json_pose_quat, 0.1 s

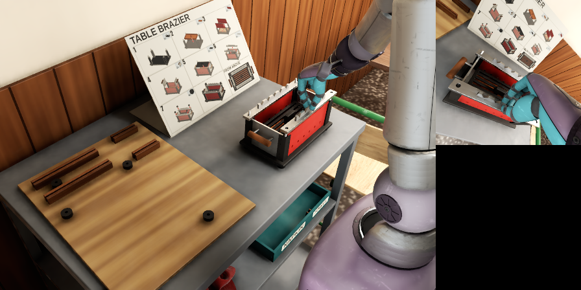R 407 -238 146, -4 -3 -100, 100 -7 -3, 0, tips 14 39 125, 20 53 125, 4 56 125, -10 40 66, -22 39 59. Base. Camera -28 526 738, 54 -53 -65, -71 -71 0
{"arm": {"position": [0.407, -0.238, 0.146], "rotation": [0.003, -0.731, -0.682, 0.022], "gripper": 0.000, "thumb": [0.014, 0.039, 0.125], "index": [0.020, 0.053, 0.125], "middle": [0.004, 0.056, 0.125], "ring": [-0.010, 0.040, 0.066], "little": [-0.022, 0.039, 0.059]}, "base": [0.000, 0.000, 0.000]}

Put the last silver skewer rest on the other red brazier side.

{"arm": {"position": [0.407, -0.239, 0.133], "rotation": [-0.001, -0.734, -0.678, 0.022], "thumb": [0.016, 0.055, 0.119], "index": [0.020, 0.041, 0.119], "middle": [0.005, 0.050, 0.123]}}
